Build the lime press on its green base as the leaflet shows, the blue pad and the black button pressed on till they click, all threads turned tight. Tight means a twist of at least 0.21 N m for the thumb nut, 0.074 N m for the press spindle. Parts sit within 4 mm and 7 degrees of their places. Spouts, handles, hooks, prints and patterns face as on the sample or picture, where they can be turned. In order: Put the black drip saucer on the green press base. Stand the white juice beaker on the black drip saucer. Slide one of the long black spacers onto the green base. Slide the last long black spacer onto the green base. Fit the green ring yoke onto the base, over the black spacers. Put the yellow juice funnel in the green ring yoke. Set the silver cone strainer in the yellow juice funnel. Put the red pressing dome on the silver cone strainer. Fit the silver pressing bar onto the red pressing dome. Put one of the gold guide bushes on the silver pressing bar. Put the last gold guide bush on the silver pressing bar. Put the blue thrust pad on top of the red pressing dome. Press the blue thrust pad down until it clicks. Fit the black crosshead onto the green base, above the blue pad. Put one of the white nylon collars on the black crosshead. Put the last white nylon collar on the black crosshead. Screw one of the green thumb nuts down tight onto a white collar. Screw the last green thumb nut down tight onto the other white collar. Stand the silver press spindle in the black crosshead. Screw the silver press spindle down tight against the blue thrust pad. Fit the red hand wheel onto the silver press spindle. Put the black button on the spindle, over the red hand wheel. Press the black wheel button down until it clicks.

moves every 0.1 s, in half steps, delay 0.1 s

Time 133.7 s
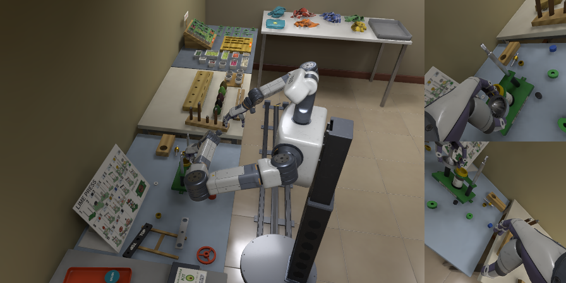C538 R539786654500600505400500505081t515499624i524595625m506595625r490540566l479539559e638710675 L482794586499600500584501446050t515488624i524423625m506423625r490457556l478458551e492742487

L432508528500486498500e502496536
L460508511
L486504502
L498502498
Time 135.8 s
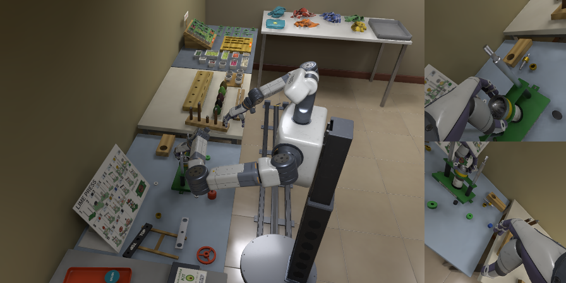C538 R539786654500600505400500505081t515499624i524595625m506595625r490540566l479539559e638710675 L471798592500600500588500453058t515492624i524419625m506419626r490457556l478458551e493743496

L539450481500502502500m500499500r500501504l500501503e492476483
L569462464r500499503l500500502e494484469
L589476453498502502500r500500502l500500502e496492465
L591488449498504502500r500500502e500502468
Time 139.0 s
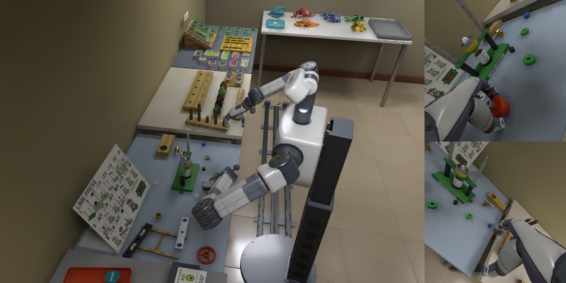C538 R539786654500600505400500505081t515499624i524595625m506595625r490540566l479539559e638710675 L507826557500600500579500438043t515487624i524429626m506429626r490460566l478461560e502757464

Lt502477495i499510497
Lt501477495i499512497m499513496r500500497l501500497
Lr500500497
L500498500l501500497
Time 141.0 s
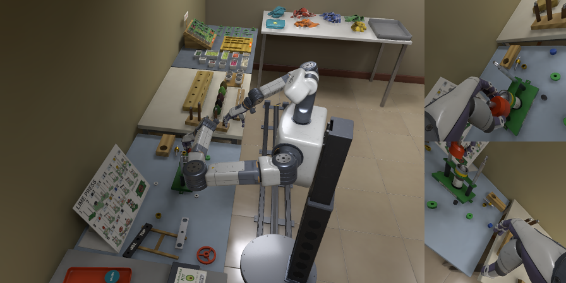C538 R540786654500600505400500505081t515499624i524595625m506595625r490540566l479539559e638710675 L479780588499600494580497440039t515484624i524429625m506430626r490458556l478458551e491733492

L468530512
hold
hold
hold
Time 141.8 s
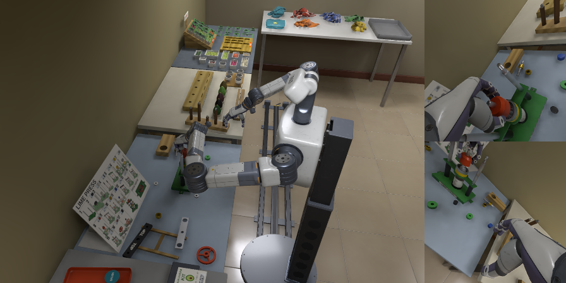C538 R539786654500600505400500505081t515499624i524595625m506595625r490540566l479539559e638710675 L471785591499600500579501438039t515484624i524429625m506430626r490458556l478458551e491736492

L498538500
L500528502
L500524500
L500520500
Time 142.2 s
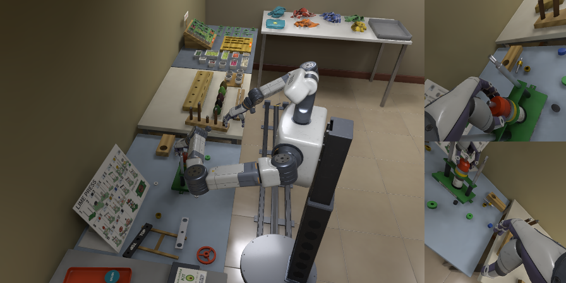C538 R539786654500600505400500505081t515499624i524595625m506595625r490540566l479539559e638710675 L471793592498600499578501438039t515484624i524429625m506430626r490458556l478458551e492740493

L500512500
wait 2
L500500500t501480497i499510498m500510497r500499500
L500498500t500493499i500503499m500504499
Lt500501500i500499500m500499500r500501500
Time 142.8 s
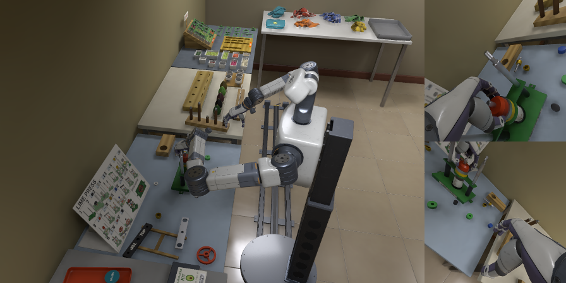C538 R540786654500600505400500505081t515499624i524595625m506595625r490540566l479539559e638710675 L471795592498600499578501438039t515484624i524429625m506430626r490458556l478458551e492741493

Lt500503500i500497500m500497500r500501500
Lt500504500i500495500m500495500
L500494500t500510500i500486500m500485499r500501504l500502504
L500468500t500506500i500489500m500488500l500501503
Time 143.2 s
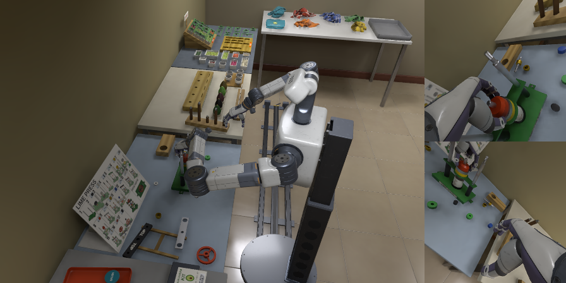C538 R539786654500600505400500505081t515499624i524595625m506595625r490540566l479539559e638710675 L471795592498600499578501438046t515487624i524426625m506427626r490458556l478458551e492741493

L499438496500498500500t500501500i500493500m500493500r500501507l501502506e491462493
L495418473500494500500i500499500m500499500
L491412446500488502500r500500504l500500503
L487420424502484502500r500500502l500500502
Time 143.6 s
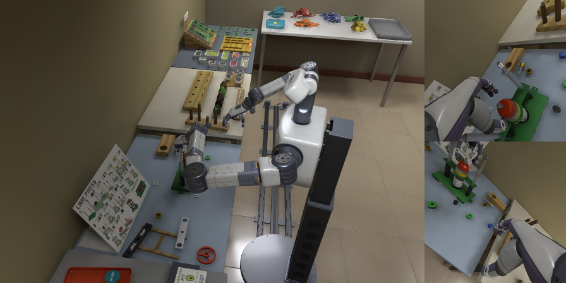C538 R539786654500600505400500505081t515499624i524595625m506595625r490540566l479539559e639710675 L470784590498600499580501439061t515492624i524416626m506415626r490460563l479461557e491735491

L485434409502480502500r500500502l500500502
L487458398502478500500e507474412
L491482392500478500500
L497514395500478500500
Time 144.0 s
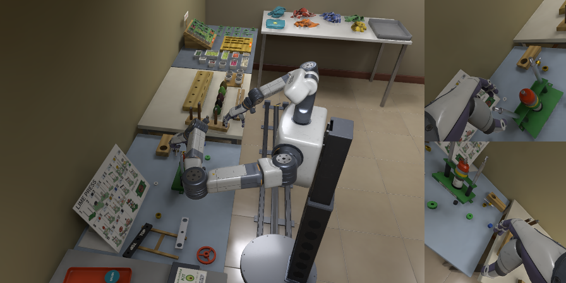C538 R539786654500600505400499505081t515499624i524595625m506595625r490540566l479539559e639710675 L467770571496600500587504451060t515491624i524416626m506416626r490460566l479461559e491729475

L502546402500480498500
L507570408500482496500
L510580417500484498500
L512586421500484498500e536528438
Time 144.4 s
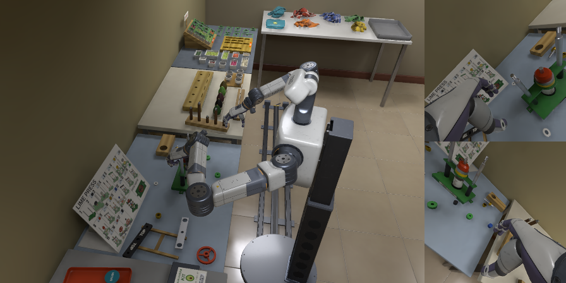C538 R540786654500600505400499505081t515499624i524595625m506595625r490540566l479539559e639710675 L467775552497600500593503463060t515491624i524416626m506416626r490460566l479461559e496732457

L512584421500486498500e538520440
L510580417498486498500
L511576413498486498500
L509570410500486498500
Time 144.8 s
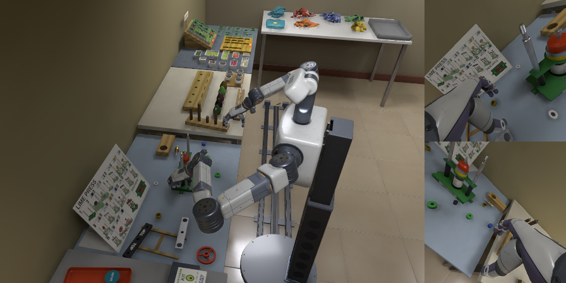C538 R540786654500600505400499505081t515499624i524595625m506595625r490540566l479539559e638710675 L470795533498600500597502475060t515491624i524416626m506416626r490460566l479461559e504738444

L510570406500486498500
L510564406500486498500
L510558406500488500500
L508550416500490500500
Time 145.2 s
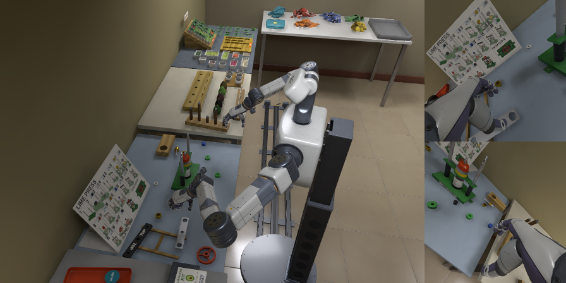C538 R539786654500600505400499505081t515499624i524595625m506595625r490540566l479539559e639710675 L472809514500600500599500485060t515491624i524416626m506416626r490460566l479461559e515739431

L506538432500492500500
L503520462500494500500
hold
L500502500
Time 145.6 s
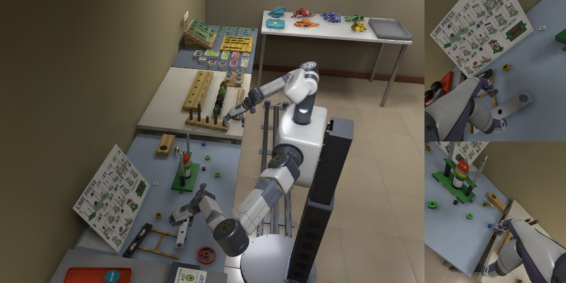C538 R540786654500600505400499505081t515499624i524595625m506595625r490540566l479539559e638710675 L473817500500600500600500491060t515491624i524416626m506416626r490460566l479461559e523738423

hold
L500504500t500495500i500504500m500505500
L500518500e493504507
L502536500i500505500m500505500e491508509
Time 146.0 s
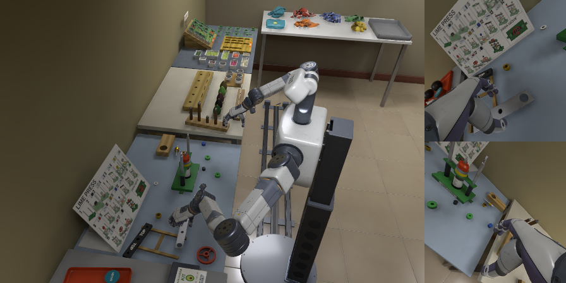C538 R539786654500600505400500505081t515499624i524595625m506595625r490540566l479539559e638710675 L473818500500600500600500491060t515491624i524416626m506416626r490460566l479461559e523738423

L500540500t500496500i500505500m500505500
L500534500t500496500i500505500m500506500
L500526500t500496500i500505500m500506500
L500520500t500496500i500506500m500506500
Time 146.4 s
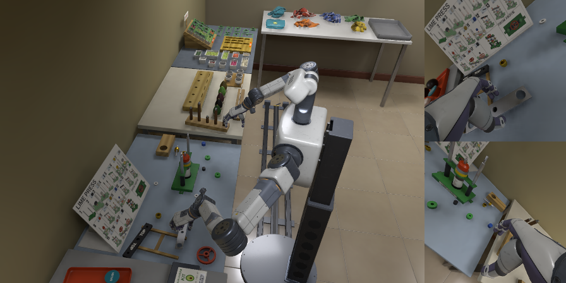C538 R539786654500600505400500505081t515499624i524595625m506595625r490540566l479539559e639710675 L473825499500600500600500491046t515484625i524423626m506424626r490460566l479461559e521740425

L500512500t500496500i500506500m500506500
Lt500496500i500506500m500506500
L500500500t500496500i500506500m500506500
Lt500495500i500506500m500500499
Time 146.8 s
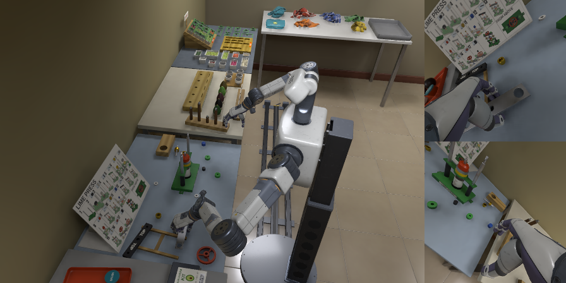C538 R539786654500600505400500505081t515499624i524595625m506595625r490540566l479539559e639710675 L473828500500600500600500491035t515480625i524430626m506430626r490460566l479461559e521742426

Lt500499500i500502500m500502499
Lt501483496i499508497m499509496r500500499l500500499
Lt503468489i497516494m499517493r500500497l500500497
Lt505458482i497522492m499522491l501500497
Lr500500497
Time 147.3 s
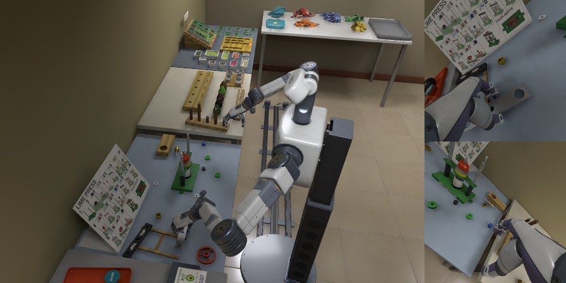C538 R539786654500600505400500505081t515499624i524595625m506595625r490540566l479539559e639710675 L473828499500600500600500491029t515477624i524433625m506432625r490460565l478461558e521742426

Lt505459482i497522492m499522491r500500497l501499498
Ll501499498
Lr500500497l500500498
L500496500t504459482r500500497l500500498
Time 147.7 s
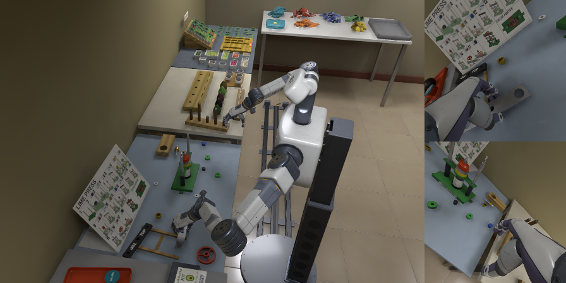C538 R539786654500600505400500505081t515499624i524595625m506595625r490540566l479539559e639710675 L473828499500600500600500491028t515476624i524433625m506433625r490460561l479460555e521742426

L500484500
L500468500r500499498l500499498
L500438500
L500412502
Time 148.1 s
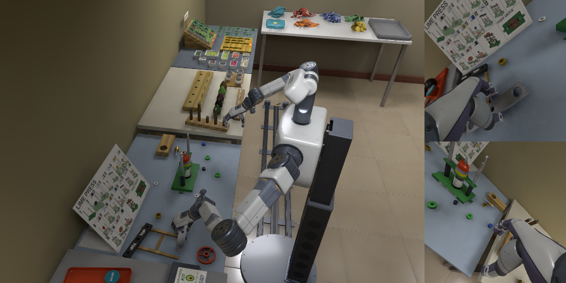C538 R539786654500600505400500505081t515499624i524595625m506595625r490540566l479539559e639710675 L473825499500600500600500491028t515476624i523433625m506433626r490460558l479460553e522741425

L497392508500502500500r499499498l500499499
L500392514500504498500
L498398534501510494500
L497408556503516492500r500498499e474476517
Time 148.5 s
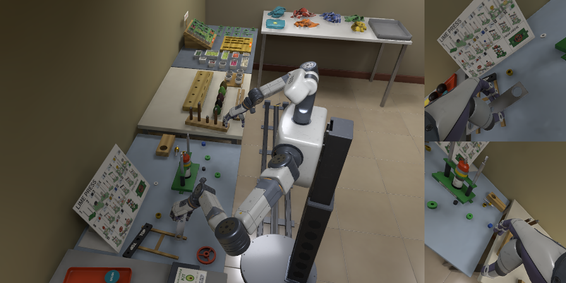C538 R539786654500600505400500505081t515499624i524595625m506595625r490540566l479539559e639710675 L473806501500600501599500490028t515476624i523433625m506433626r490458556l478458551e524734422

L495424576505520491500e458484533
L495438588505522489500e448494546
L496446594503520488500e440498557
L496444594503518490500
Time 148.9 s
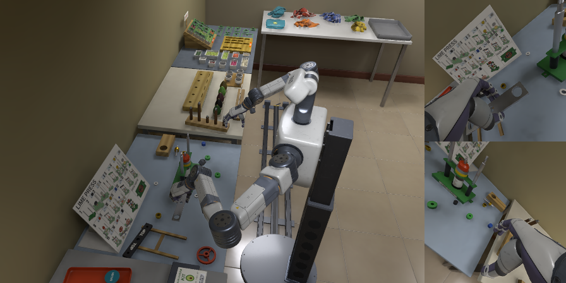C538 R539786654500600505400500505081t515499624i524595625m506595625r490540566l479539559e638710675 L473790515507600503597494476028t515476624i523433625m506433626r490457556l478458551e516731428

L498442595505514493500
L499442591504508497500
L501440591502504498500
L501438591502502500500e452482577
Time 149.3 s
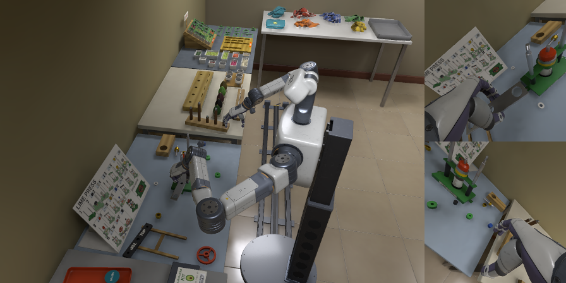C538 R539786654500600505400500505081t515499624i524595625m506595625r490540566l479539559e639710675 L473778535513599505594489466028t515476624i523433625m506433626r490457556l478458551e504730442

L503436591504500502500e455474585
L503438589503496504500e461474586
L505444591501492504500e465476590
L502448595503490506500e470474597
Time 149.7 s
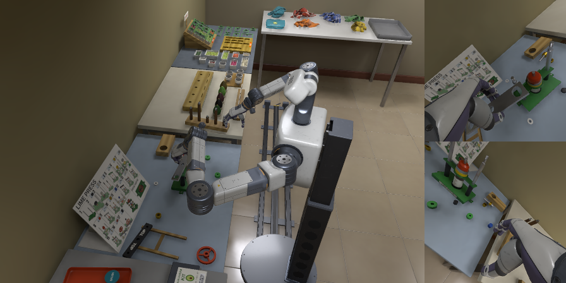C538 R539786654500600505400500505081t515499624i524595625m506595625r490540566l479539559e639711675 L473766554513599507594490466028t515476624i523433625m506433626r490457556l478458551e495726459

L500462599501490506500t503459482m500522489
L497468604501488506500
L497482606501484506500
L496498600501482506500
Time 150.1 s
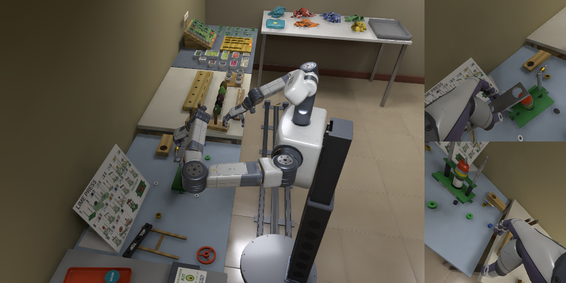C538 R539786654500600505400500505081t515499624i524595625m506595625r490540566l479539559e639711675 L473758575508599509596495474028t514476624i523433625m508433626r490457556l478458551e490721481

L495508586501484506500
L496512566501488506500e505494573
L498508534500492504500e507494539
Lt508459482i498521493m496523489
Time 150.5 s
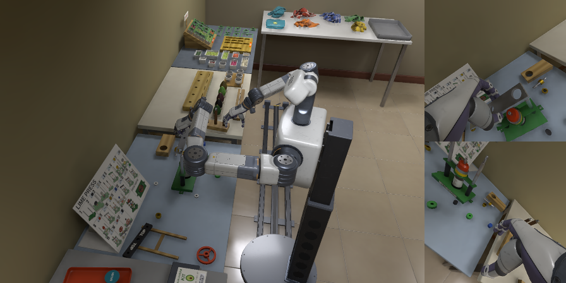C538 R539786654500600505400500505081t515499624i524595625m506595625r490540566l479539559e639711675 L472759594503599510599498485028t512476624i523434625m509432626r490457556l478458551e490721501

L500498498
hold
L500494500
L500478500
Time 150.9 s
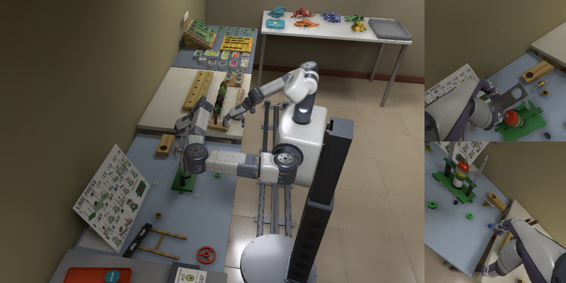C538 R539786654500600505400500505081t515499624i524595625m506595625r490540566l479539559e638710675 L471760595502599510599499486028t513476624i525434625m508433626r490457556l478458551e491721503

L500464500
L502460500496500501500t508459481
L504470500490498503500
L501494504479494505500
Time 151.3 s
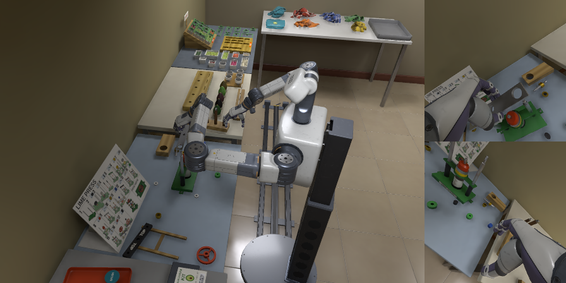C538 R539786654500600505400500505081t515499624i524595625m506595625r490540566l479539559e638710675 L471754595502600509599499486028t514476624i525434625m508433626r490457556l478458551e491718504

L501516506471492506500
L501526508469490506500
L501526506471490506500
L502514502481494504500
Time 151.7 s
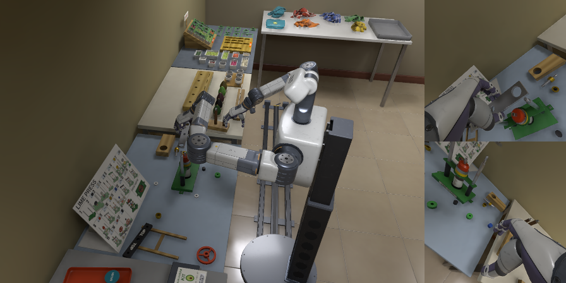C538 R539786654500600505400500505081t515499624i524595625m506595625r490540566l479539559e638710675 L471756596498600492600501491028t516476624i525433626m508433626r490457556l478458551e493715514

L502502500
hold
hold
L502500498500506502500
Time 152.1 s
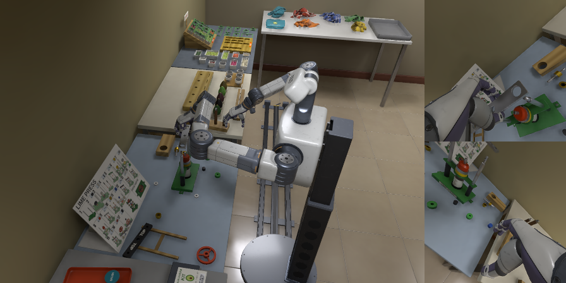C538 R539786654500600505400500505081t515499624i524595625m506595625r490540566l479539559e638710675 L472759596497599484600502494028t516476624i525433626m508433626r490457556l478458551e495715518

L502506498500512502500
L502524496500512500500e494506481
L500542496500510500500
L500556498
